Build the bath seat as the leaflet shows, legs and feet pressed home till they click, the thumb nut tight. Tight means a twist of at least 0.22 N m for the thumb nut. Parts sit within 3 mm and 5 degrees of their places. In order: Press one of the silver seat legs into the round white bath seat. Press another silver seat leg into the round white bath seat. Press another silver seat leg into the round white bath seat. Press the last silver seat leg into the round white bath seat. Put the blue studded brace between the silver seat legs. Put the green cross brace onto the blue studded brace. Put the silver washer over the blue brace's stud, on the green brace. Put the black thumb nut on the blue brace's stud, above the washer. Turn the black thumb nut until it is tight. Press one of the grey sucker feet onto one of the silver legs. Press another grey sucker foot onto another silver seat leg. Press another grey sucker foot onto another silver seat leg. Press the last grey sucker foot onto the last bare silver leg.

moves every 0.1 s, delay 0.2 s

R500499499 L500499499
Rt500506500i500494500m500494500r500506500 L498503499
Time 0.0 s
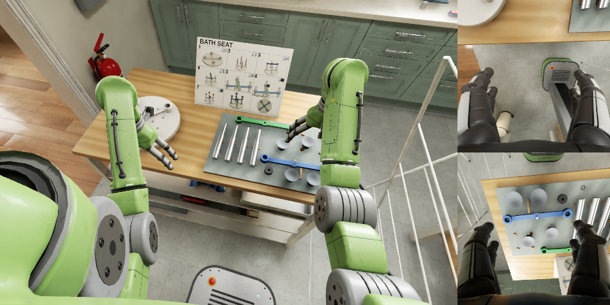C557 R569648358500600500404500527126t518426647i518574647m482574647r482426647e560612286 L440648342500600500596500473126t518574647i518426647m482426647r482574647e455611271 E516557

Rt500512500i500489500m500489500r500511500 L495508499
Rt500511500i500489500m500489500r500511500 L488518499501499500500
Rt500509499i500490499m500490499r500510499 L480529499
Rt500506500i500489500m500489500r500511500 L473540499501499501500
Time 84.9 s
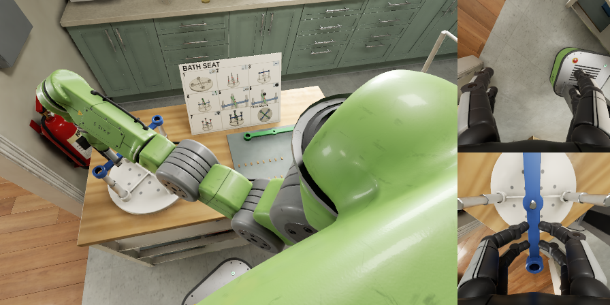C558 R417645339501600501583500444013t519486645i518515645m482515645r482486645e482598301 L391727185500600500567500574126t518574647i518426647m482426647r482574647e461643211 E460557

R501503500
hold
hold
hold
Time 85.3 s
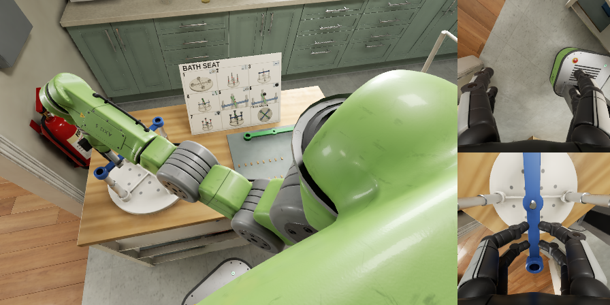C558 R416647339501600501583500444013t519486645i518515645m482515645r482486645e482599301 L391727185500600500567500574126t518574647i518426647m482426647r482574647e461643211 E460557

R502501499 Le501506500
R502505499
R502511500
R501515500
R502521500
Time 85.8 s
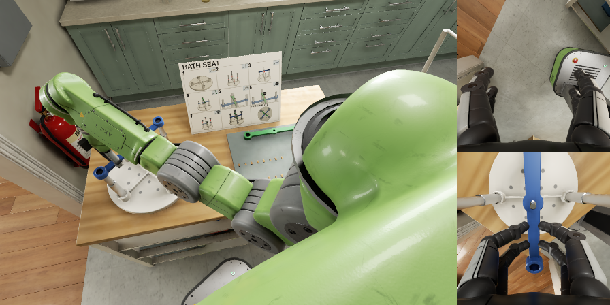C558 R417646339501600501583500444013t519486645i518515645m482515645r482485645e482599301 L391725185500600500567500574126t518574647i518426647m482426647r482574647e461643212 E460557

R501522500
R501521500500501501500
R501518499
R502513499
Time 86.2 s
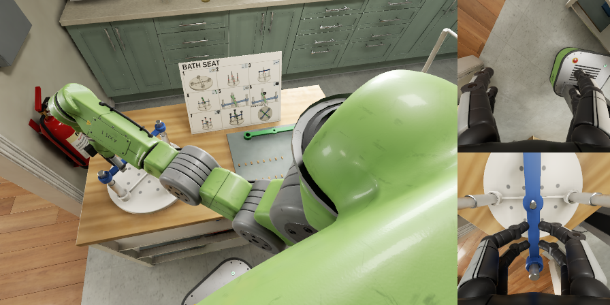C558 R416655339501600501583500444013t519486645i518515645m482515645r482486645e483604301 L391725185500600500567500574126t518574647i518426647m482426647r482574647e461643212 E460557

R502507499
R502502500
hold
hold
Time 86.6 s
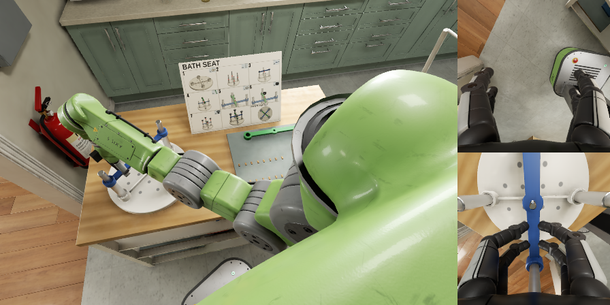C558 R416661339500600501582500443013t519486645i518515645m482515645r482486645e483607301 L391725185500600500567500574126t518574647i518426647m482426647r482574647e461643211 E460557

R501500500t500520490i500470483m500470484r500530484
Rt500507497i500489496m500489496r500511496
Rt500499500i500500501m500500501r500500501
Rt500499500i500501500m500501500r500499500
Rt500499500i500501500m500501500r500499500
Rt500498499i500502499m500501499r500499499
Rt500495500i500505500m500505500r500495500
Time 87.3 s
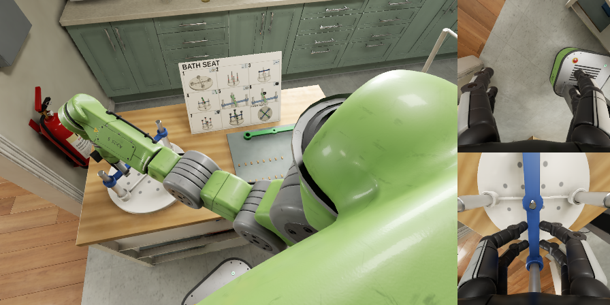C558 R416661339500600501582501443018t519483645i518517646m482517646r482483646e483607301 L391725185500600500567500574126t518574647i518426647m482426647r482574647e461643212 E460557

Rt500493501i500507500m500508500r500492500
Ri500506501r500493501
Rt500497501m500504501r500496501
hold
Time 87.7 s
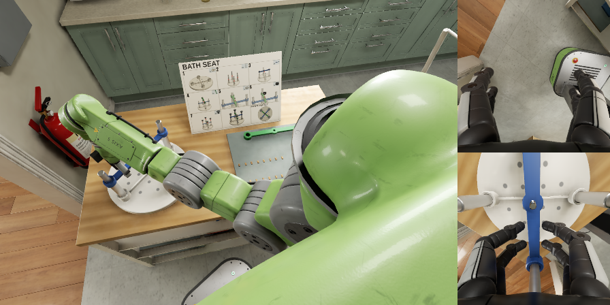C558 R416661339500600501582500443029t519477646i518522646m482523646r482478646e483607301 L391725185500600500567500574126t518574647i518426647m482426647r482574647e461643212 E460557

hold
R502494500
R502486500
R502474500
R502465499
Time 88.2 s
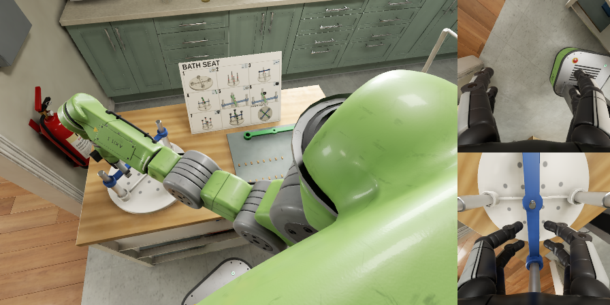C558 R417659339500600501582501443033t519476646i518524646m482525647r482475647e483606301 L391725185500600500567500574126t518574647i518426647m482426647r482574647e461643212 E460557

R506459502
R512459505t500499500m500499500
R524467512500502500500t500503500i500495499m500494499r500506499
R536479518500503499500t500501500i500499500m500499500r500501500
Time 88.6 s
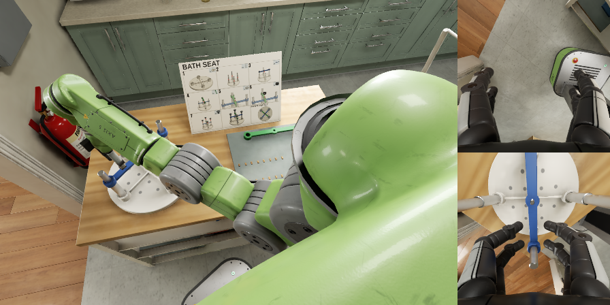C558 R419643340499600501582501443033t519475646i518524646m482525647r482475647e484599302 L391725185500600500567500574126t518574647i518426647m482426647r482574647e461643212 E460557

R549491525500504499500t500504499i500494498m500494498r500506498
R557498529499504499500t500499500i500502500m500502500r500498500
R560503530499506499500i500502501
R560506530500508499500t500498501r500497501
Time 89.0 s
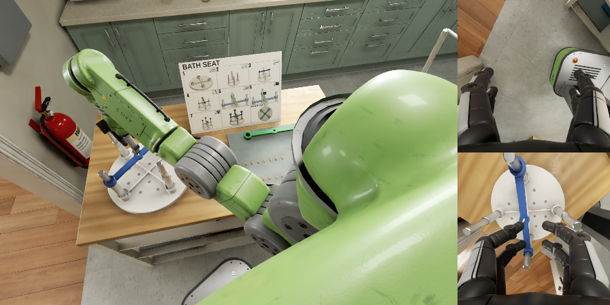C558 R436638349499600501579501439027t519478646i518521645m482521646r482479645e495597303 L391725185500600500567500574126t518574647i518426647m482426647r482574647e461643212 E460557

R559510528500511499500
R559514527499514499500
R559517526499516499500
R559519526499518499500
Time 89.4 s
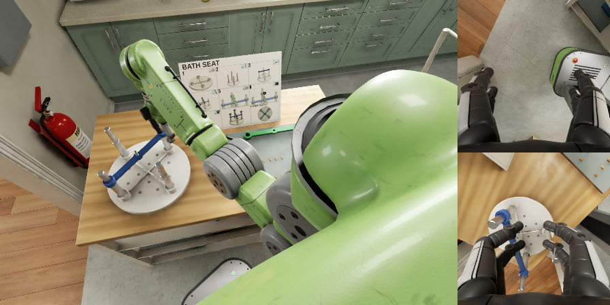C558 R460641361499600501569501428032t519476647i518524647m482524646r482476646e507601304 L391725185500600500567500574126t518574647i518426647m482426647r482574647e461643212 E460557

R559520526500518498500
R559520526500518498500
R558520525500518499500
R557519525500516500500e518508509
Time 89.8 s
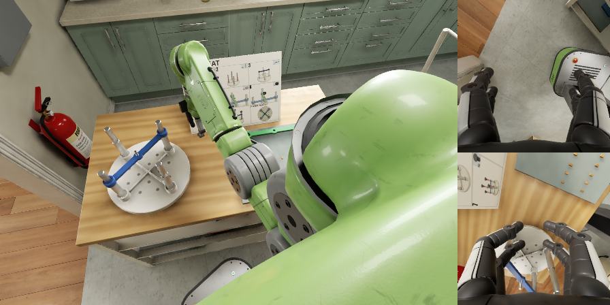C558 R481648371500600500552500414032t519476647i518524647m482524646r482476646e514605305 L391725185500600500567500574126t518574647i518426647m482426647r482574647e461643211 E460557

R557520525500513500500e518506510
R558521524500510499500
R557522524501507499500
R557521525501505499500
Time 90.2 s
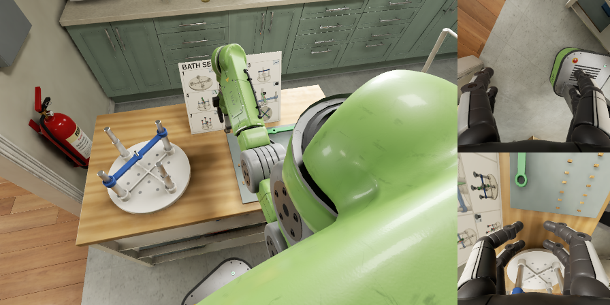C558 R505657382500600498532499405032t519476647i518524647m482524646r482476646e522608309 L391725185500600500567500574126t518574647i518426647m482426647r482574647e461643211 E460557

R557521525501504500500
R556521524502504500500
R555522524502504500500
R553522522502504500500
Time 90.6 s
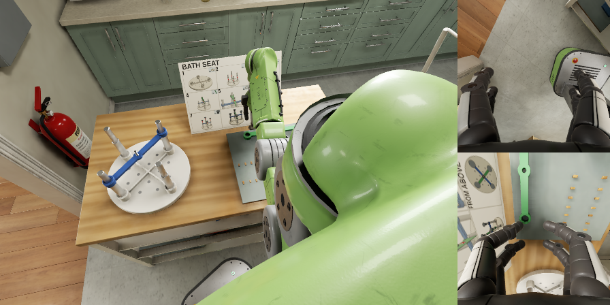C558 R528666392500600498525498403032t519476647i518524647m482524646r482476646e529611316 L391725185500600500567500574126t518574647i518426647m482426647r482574647e461643211 E460557

R544521519501503500500
R533520514501502499500
R519515508
R509510503
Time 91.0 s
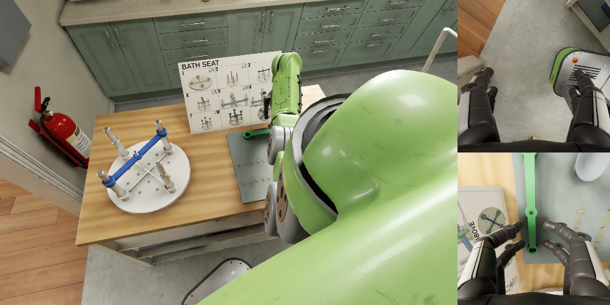C558 R548675401499600499520499402032t519476647i518524647m482524646r482476646e538611324 L391724185500600500567500574126t518574647i518426647m482426647r482574647e461643211 E460557

hold
hold
R499499499501500500500
hold
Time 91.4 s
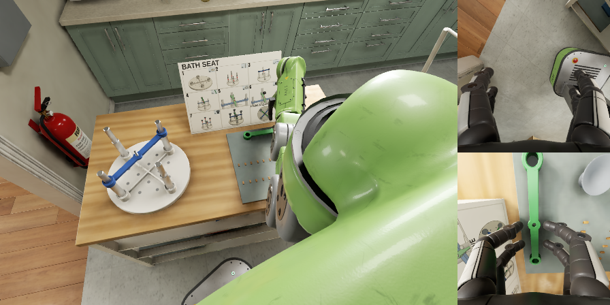C558 R552679403500600499519499402032t519476647i518524647m482524646r482476646e540612327 L391724185500600500567500574126t518574647i518426647m482426647r482574647e461643211 E460557

R500500499
R500503499
R499508499
R499515499
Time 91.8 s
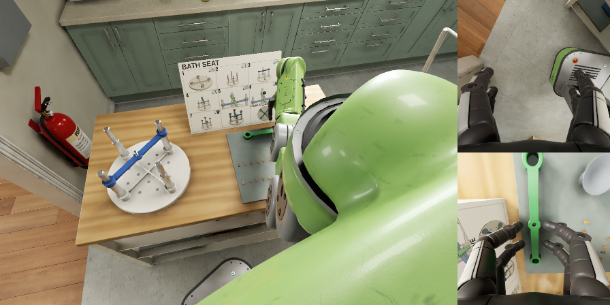C558 R552679403500600500519500402032t519476647i518524647m482524646r482476646e540612327 L391724185500600500567500574126t518574647i518426647m482426647r482574647e461643211 E460557

R499522498501500500500
R500524498
R500522499
R500516499
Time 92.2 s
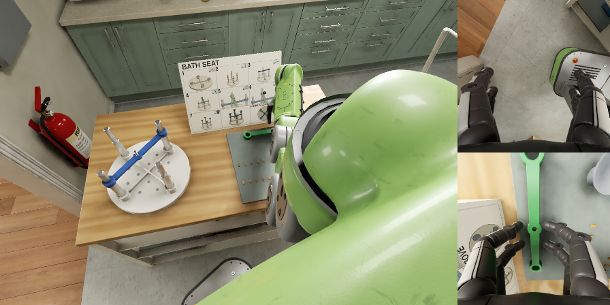C558 R551687403500600500519500402032t519476647i518524647m482524646r482476646e540614327 L391725185500600500567500574126t518574647i518426647m482426647r482574647e461643211 E460557

R500510499
hold
R500500499
hold
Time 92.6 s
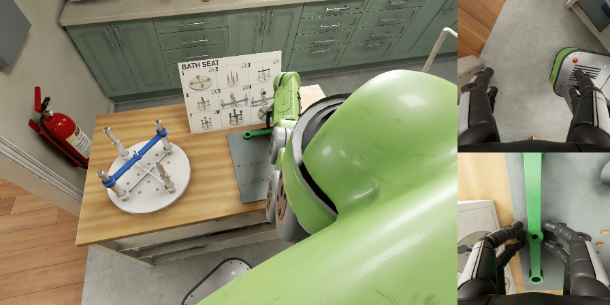C558 R551693403500600500519500402032t519476647i518524647m482524646r482476646e540616327 L391724185500600500567500574126t518574647i518426647m482426647r482574647e461643211 E460557

Rt500503500i500497500m500498500r500502500
Rt500509500i500491500m500493500r500508500
Rt500512500i500488500m500489500r500511500
Rt500505500i500495500m500489500r500511500
Ri500501500m500499500r500505500
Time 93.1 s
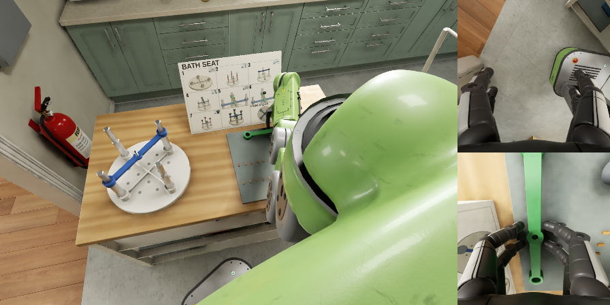C558 R551693403500600501519501402025t519480647i518521647m482522646r482479646e540617327 L391725185500600500567500574126t518574647i518426647m482426647r482574647e461643211 E460557

Rt500507497i500489496m500492497r500507497
Rt500520491i500472487m500475488r500524488
Rt500529484i500459475m500461476r500537476
Rt500531482i500457472m500458473r500540473
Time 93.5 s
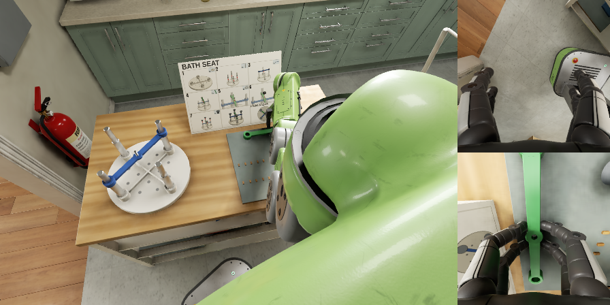C558 R551693403500600501519501402017t519484647i518517647m482517647r482485647e540616327 L391725185500600500567500574126t518574647i518426647m482426647r482574647e461643211 E460557

hold
Rr500539474
hold
hold
